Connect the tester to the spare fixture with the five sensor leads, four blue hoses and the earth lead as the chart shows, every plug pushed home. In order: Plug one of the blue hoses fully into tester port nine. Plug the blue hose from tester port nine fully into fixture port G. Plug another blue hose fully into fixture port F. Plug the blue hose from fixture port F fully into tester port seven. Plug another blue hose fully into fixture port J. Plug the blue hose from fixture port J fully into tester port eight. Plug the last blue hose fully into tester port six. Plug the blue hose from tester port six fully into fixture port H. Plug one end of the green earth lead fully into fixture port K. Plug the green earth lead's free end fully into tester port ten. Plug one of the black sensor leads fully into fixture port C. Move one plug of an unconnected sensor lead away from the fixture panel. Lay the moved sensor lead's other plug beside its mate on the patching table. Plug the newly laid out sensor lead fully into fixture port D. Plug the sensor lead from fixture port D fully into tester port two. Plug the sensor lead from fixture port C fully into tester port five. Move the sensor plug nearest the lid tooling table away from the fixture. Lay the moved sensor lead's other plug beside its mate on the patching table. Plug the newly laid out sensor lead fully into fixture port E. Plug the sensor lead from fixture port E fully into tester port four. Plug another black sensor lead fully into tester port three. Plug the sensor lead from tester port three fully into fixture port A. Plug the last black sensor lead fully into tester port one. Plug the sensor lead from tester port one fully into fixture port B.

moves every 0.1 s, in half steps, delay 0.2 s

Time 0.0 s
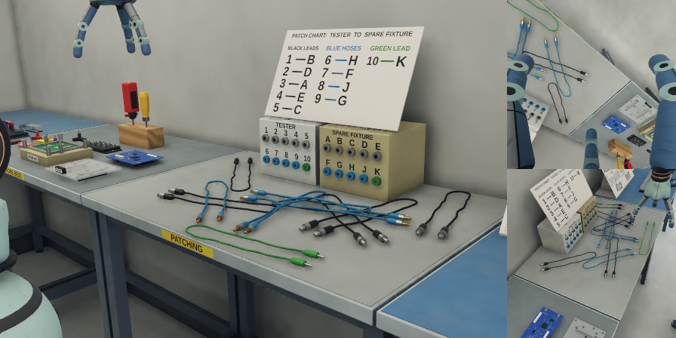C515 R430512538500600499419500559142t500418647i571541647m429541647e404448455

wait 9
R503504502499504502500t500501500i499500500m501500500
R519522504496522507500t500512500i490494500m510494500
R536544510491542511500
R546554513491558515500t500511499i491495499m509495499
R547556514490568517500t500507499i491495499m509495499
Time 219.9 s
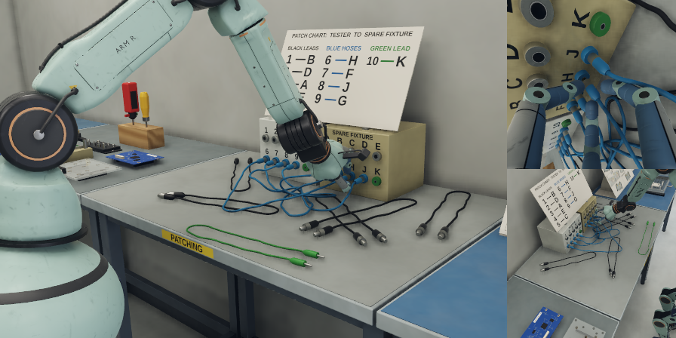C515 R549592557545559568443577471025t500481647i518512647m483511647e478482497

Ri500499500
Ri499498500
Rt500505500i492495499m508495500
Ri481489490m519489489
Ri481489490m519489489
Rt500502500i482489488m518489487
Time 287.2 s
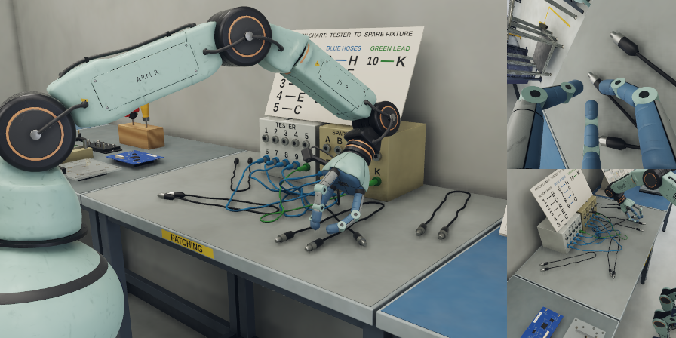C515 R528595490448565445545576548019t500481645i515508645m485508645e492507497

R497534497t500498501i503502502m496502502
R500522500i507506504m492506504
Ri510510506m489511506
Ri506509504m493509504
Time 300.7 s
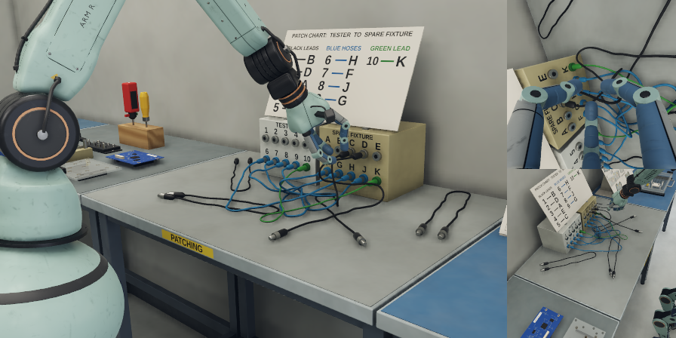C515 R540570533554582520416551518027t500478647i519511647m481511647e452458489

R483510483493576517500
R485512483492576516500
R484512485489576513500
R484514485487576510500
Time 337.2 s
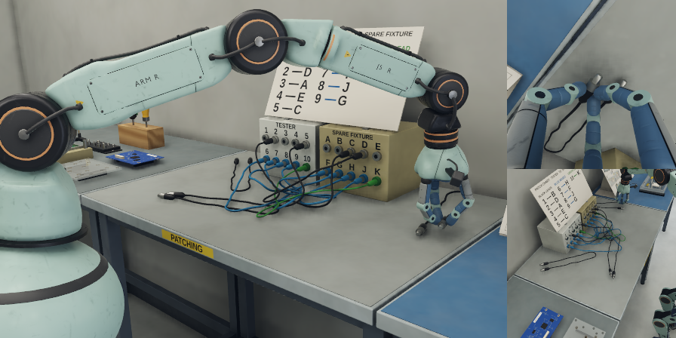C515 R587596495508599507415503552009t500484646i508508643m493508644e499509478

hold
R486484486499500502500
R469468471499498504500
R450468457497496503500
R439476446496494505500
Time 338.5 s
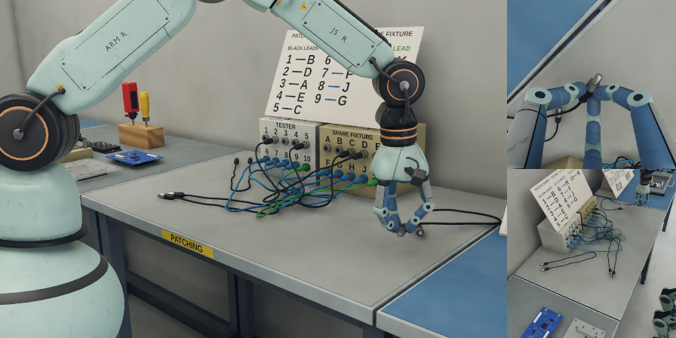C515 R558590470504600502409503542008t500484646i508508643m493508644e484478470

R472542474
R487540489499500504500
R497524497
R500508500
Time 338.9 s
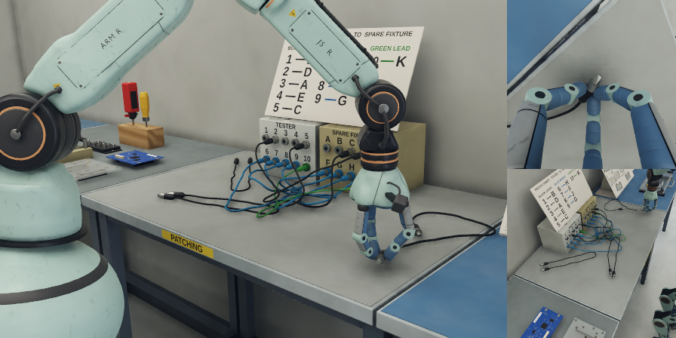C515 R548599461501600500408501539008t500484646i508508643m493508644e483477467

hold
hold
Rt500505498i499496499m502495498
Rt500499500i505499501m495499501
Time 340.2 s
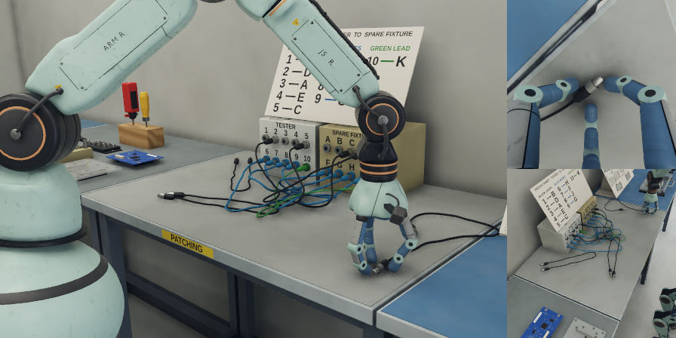C515 R548602461500600500408500539036t500474647i523513646m477513647e485479467

R500482500
R503466503
R507446509501500498500
R523434530501502498500
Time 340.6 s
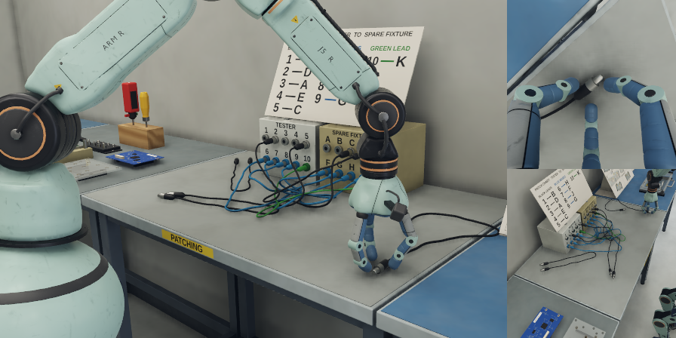C515 R548600461500600500408500539036t500474647i522513646m477513647e484478467

R546434559501504498500
R566440579502506501500
R576452592501510503500
R578468597501512503500
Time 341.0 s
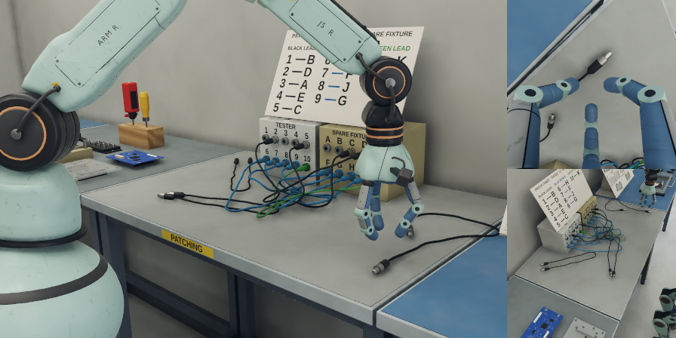C515 R553587468501600500409501541036t500474647i522513646m477513647e481475469

R577484599499512502500
R571502588500510500500
R560518573501508498500
R541530550
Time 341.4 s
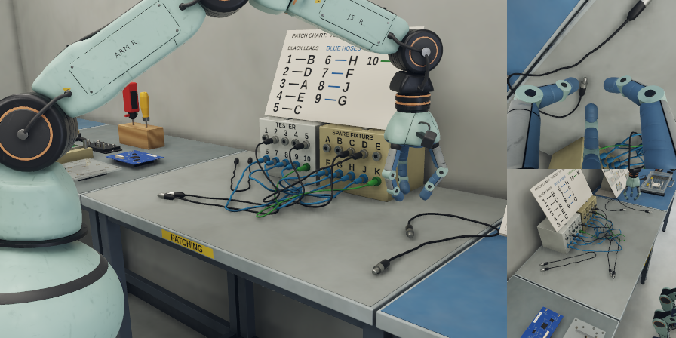C515 R570579489499600499412500548036t500474647i522513646m477513647e489488478

R520538525
R507534509
hold
hold
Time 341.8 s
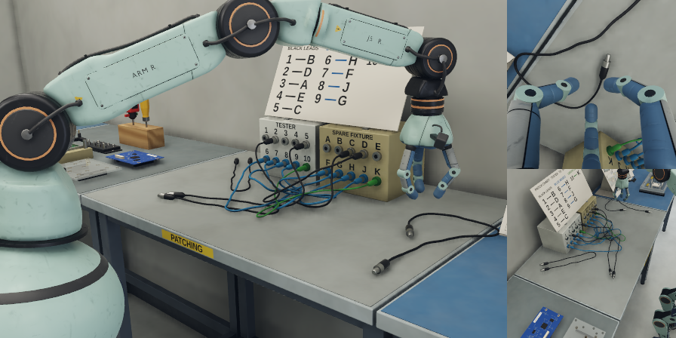C515 R579584500500600499414500551036t500474647i522513646m477513647e496503483

R501500498
hold
R494506498500494500500
R484518498500482500500
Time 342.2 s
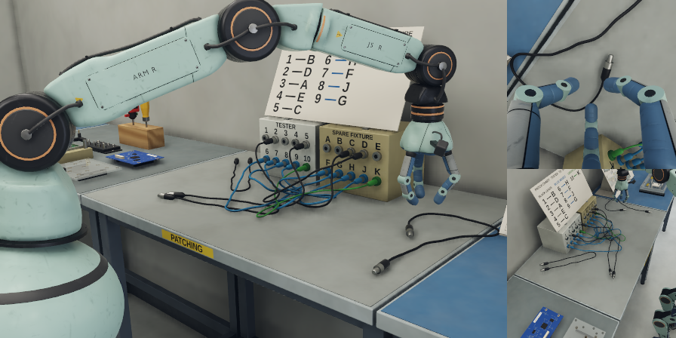C515 R580586500500600500414500551036t500474647i522513646m477513647e497504483

R475528499500472500500
R469540497500470500500
R474544496500476500500
R480544496500484500500
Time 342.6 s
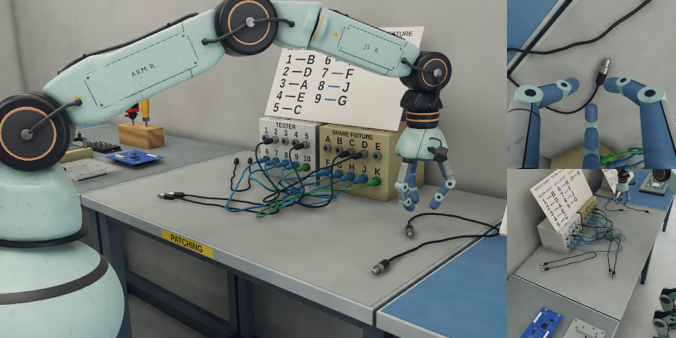C515 R576590500500600500409500541036t500474647i522513646m477513647e495501483

R489538500500492500500
R496532500
R498520499
R500508500
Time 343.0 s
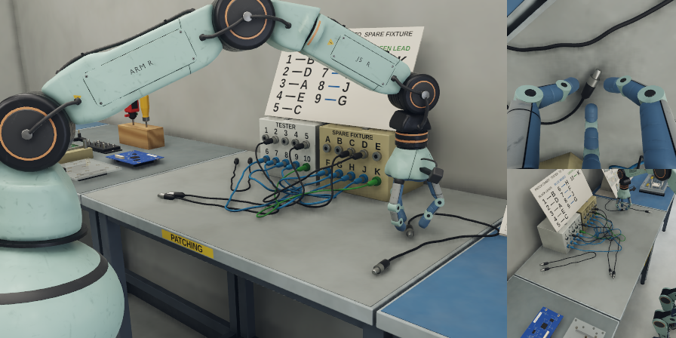C515 R572599499500600500404500528036t500474647i522513646m477513647e495500483

hold
R500500500
hold
R500502500t500505500i496498500m505498500
hold
R500504500t500505500i496498500m504498500
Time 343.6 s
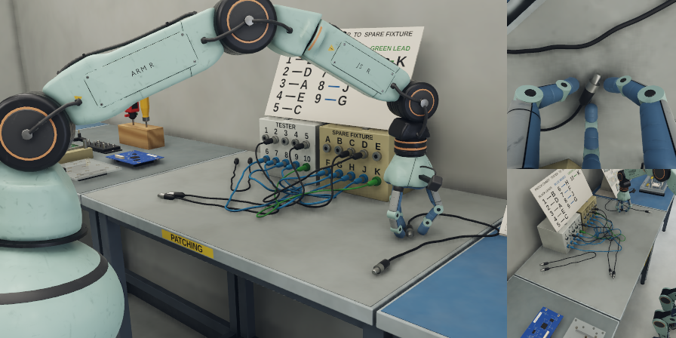C515 R572602499500600500404500528036t500474647i522513646m477513647e495501483

Rt500505500i496498500m504497500
Rt500505500i496498500m504497500
Rt500505500i496498500m504497500
Rt500505500i496498500m504497500
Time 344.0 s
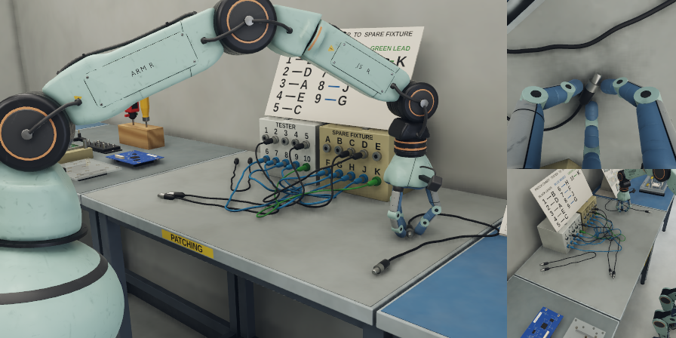C515 R572602499500600500404500528026t500480647i518511646m482511647e495501483

Rt500499500i499499500m499500500
Rt500504498i497497498m505497498
Rt500507496i493495496m509494495
R500500500t500510496i491494495m512493494
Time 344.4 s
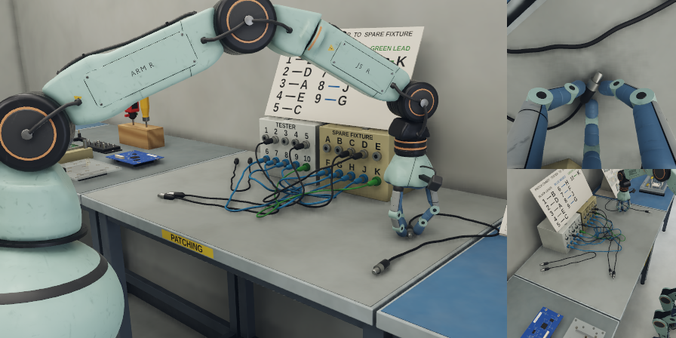C515 R572602499500600500404500528020t500483647i515510647m484510647e495501483

R500492500m510493495
R500480500t500508496i498496498m506493496
R500466500t500507497i502498501m503493498
R500468500
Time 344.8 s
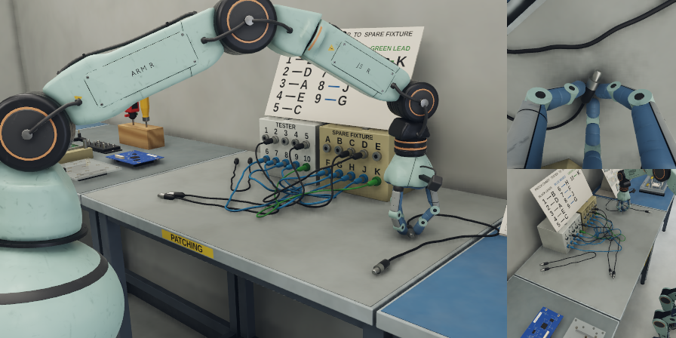C515 R572602499500600500404500528014t500483647i510508644m488510646e495501483

R500484500m502492498
Ri501497500m503492497
R500500500
hold
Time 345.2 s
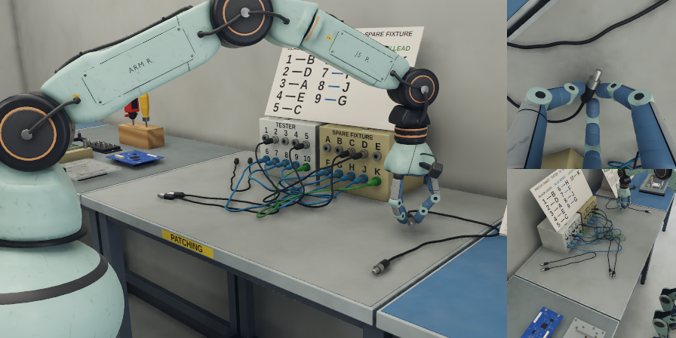C515 R572596499500600500404500528015t500483647i511508645m487509646e494498483

R490490492
R475474482499502502500t500509496i502497500m502492497
R455468467499506502500
R438474454500508500500
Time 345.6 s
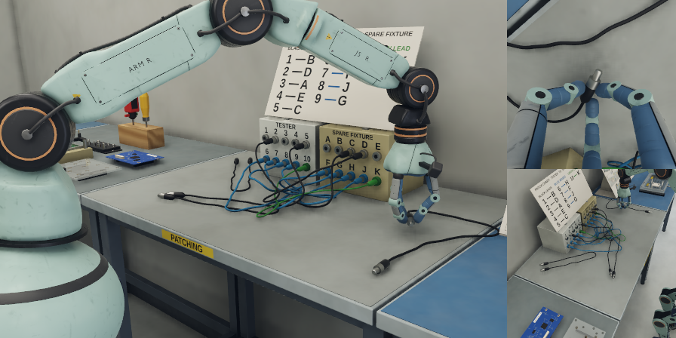C515 R571595499500600500404500528015t500483647i511508645m487509646e493497483

R428484448503510499500
R424494447503512499500i500496499m505492497
R425504445501512498500t500510495i499495498m506491496
R425514445499512497500t500511495
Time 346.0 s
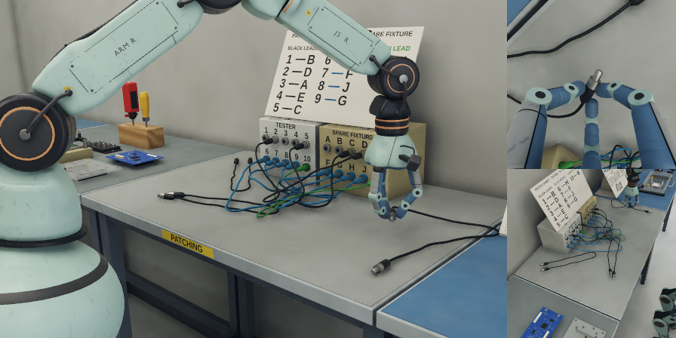C515 R559590490500600501406500534015t500483647i511508645m486508646e485482479

R430524449498512499500t500510495
R436534454499510504500i500495499
R454542465498508506500t500509496i502496500m504492496
R477546482t500508497i503497501m503494498
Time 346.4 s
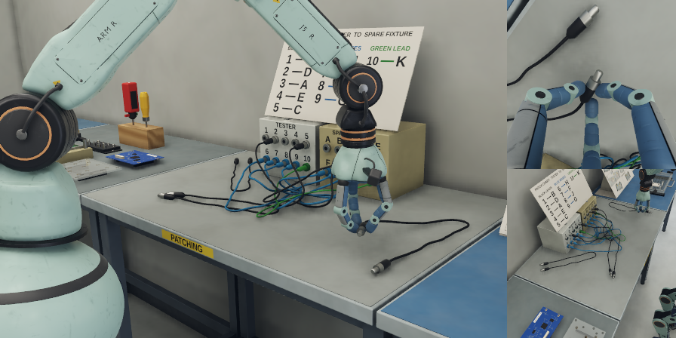C515 R542593478503600501409502542015t500483647i511508644m487508646e476471474

R490538492
R497516497499500502500t500508496
R500502500t500510495
hold
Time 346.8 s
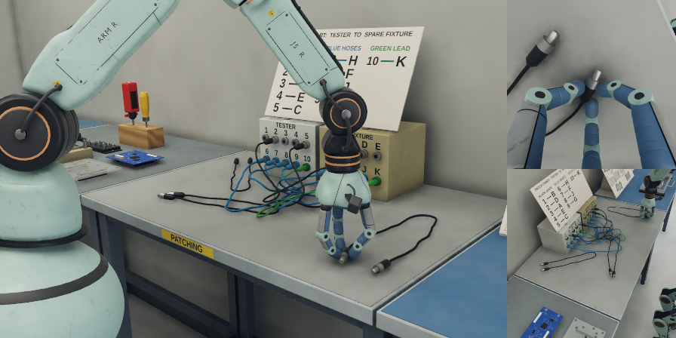C515 R535602473500600500411500545016t500482647i512507645m486508646e478473473

Rt500509496
R500500500t500504499i501498500m501496499
Rt500499500i499500500m500499500
Rt500498500i502501500m498501500
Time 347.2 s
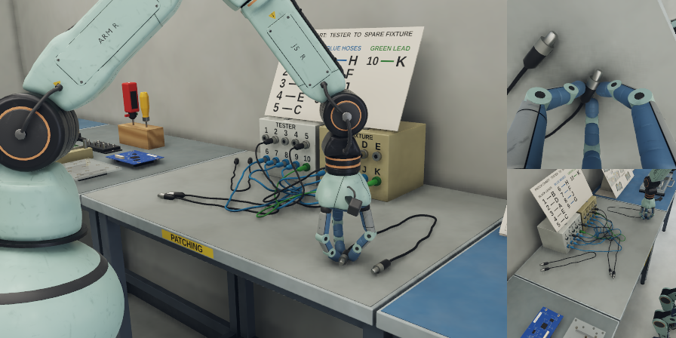C515 R535602473500600500411500545016t500483646i512508646m486509646e478473473

Rt500496500i504502500m496502500
Rt500493500i509504501m492504500
Rt500493500i508504501
Rt500496500i506503501
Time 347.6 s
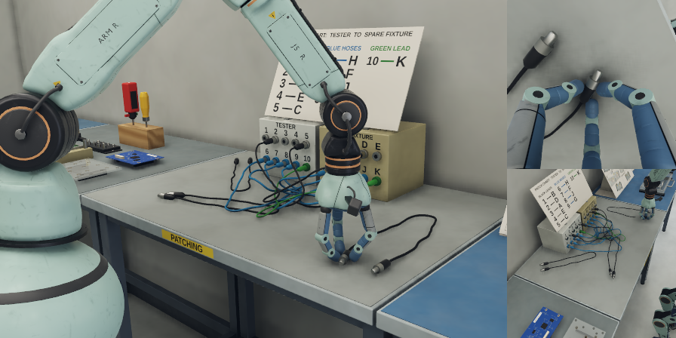C515 R535602473500600500411500545020t500480647i513509646m485510646e478473473

hold
hold
hold
R500492500i501500500
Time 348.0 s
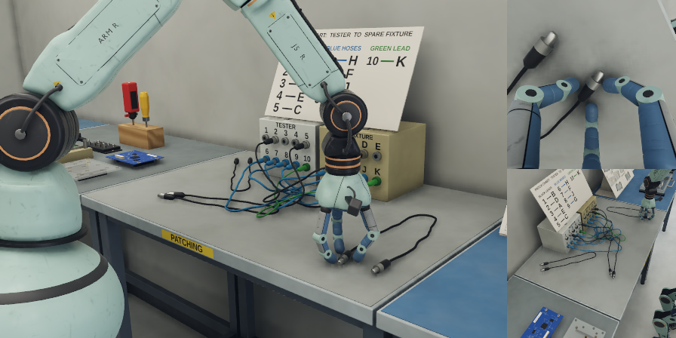C515 R535602473500600500411500545035t500474647i521513647m478513646e478473473

R500482500
R501468498499504502500
R502448494497514503500
R504440489491530507500
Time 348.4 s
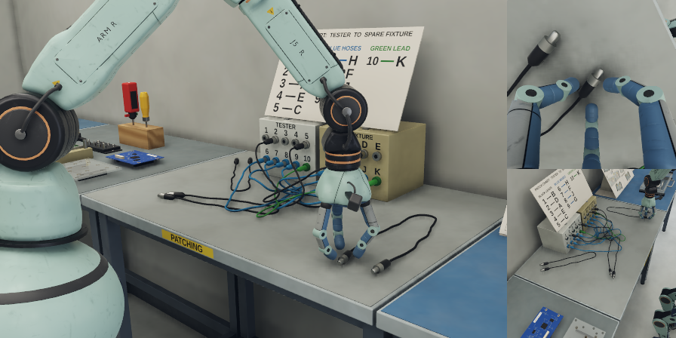C515 R535599473500600500411500546035t500474647i522513647m478513646e477472473

R507450483483550515500
R511462478474562518500
R511472477466568517500
R511478477461566513500
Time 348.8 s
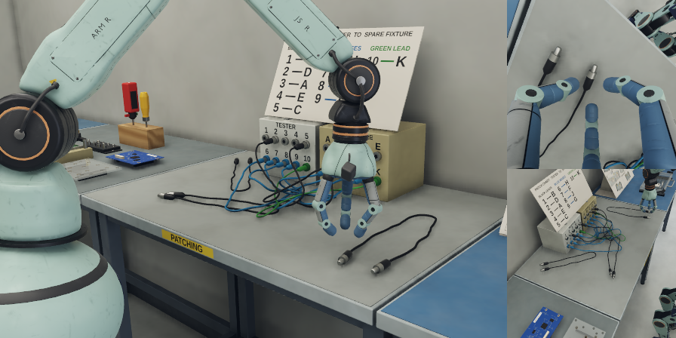C515 R536588469491599492428499569035t500474647i522513647m478513646e474469473

R511482478456564509500
R509486478451562505500
R509490476448560501500
R510494474446558496500
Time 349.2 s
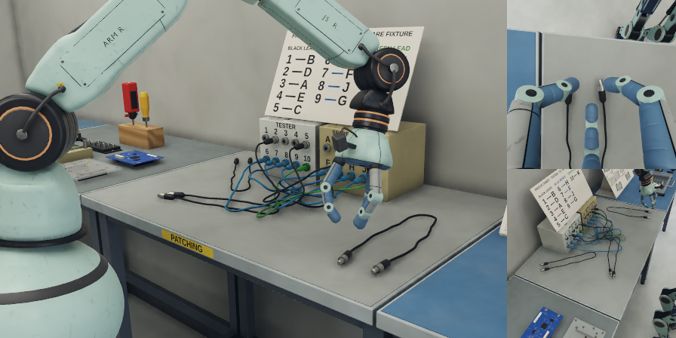C515 R538582464474592471469521593035t500474647i522513647m478513646e481476475

R511498472445554493500
R512502470442552490500
R514504469441550486500
R516496476448542484500
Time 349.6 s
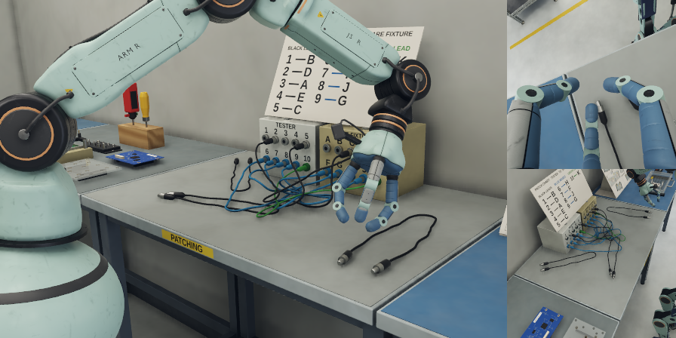C515 R540580457460577450509558581035t500474647i522513647m478513646e489487478

R518484488461528485500
R514482497477516489500
R506490500491506496500
hold
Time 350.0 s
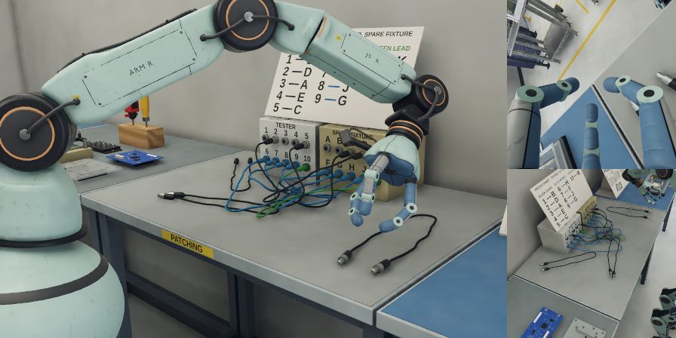C515 R544577453452563438536578551035t500474647i522513647m478513646e496500479

hold
hold
B505505500
B514512500
B524520501
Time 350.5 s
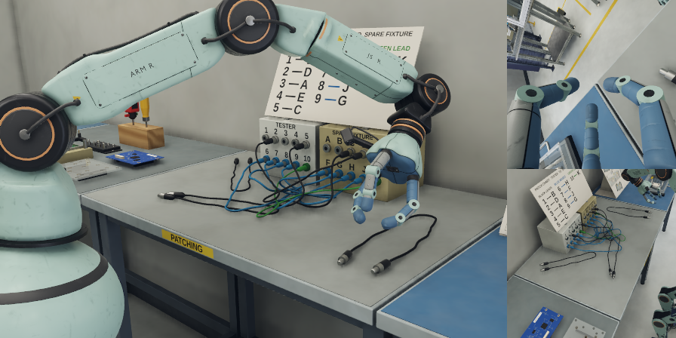C515 R544577453452561437537579549035t500474647i522513647m478513646e496501480

B531527501
B534530501
B534529501
B530526501
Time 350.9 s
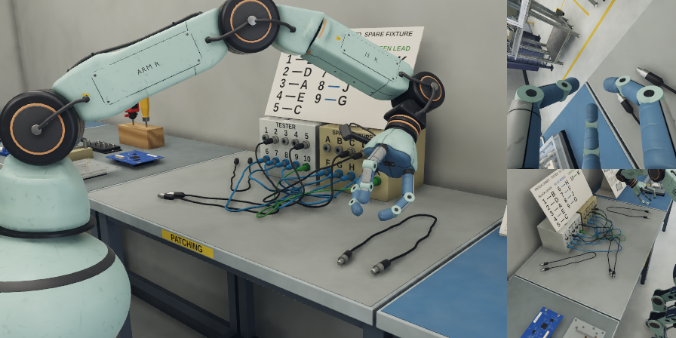C515 R545577465452561437537579549035t500474647i522513647m478513646e497501492

B523520501
B513511501
hold
hold
